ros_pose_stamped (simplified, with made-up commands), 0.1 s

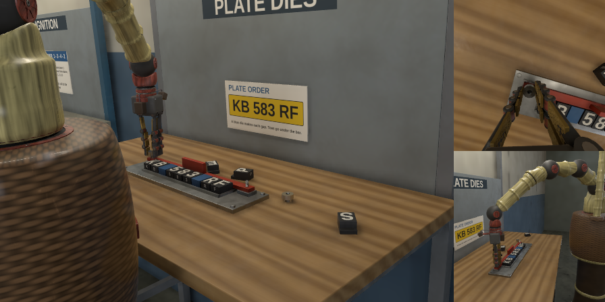R 377 687 60, -1 -1 -100, 65 -76 0, 28. Base. Camera 102 -738 440, 34 90 -27, 93 -37 -6
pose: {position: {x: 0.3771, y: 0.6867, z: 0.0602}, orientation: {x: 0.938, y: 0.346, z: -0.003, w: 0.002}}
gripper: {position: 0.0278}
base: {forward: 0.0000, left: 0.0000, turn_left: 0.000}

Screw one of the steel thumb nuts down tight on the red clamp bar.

pose: {position: {x: 0.3774, y: 0.6861, z: 0.0601}, orientation: {x: 0.996, y: 0.087, z: -0.004, w: 0.001}}
gripper: {position: 0.0191}
base: {forward: 0.0001, left: 0.0000, turn_left: 0.000}
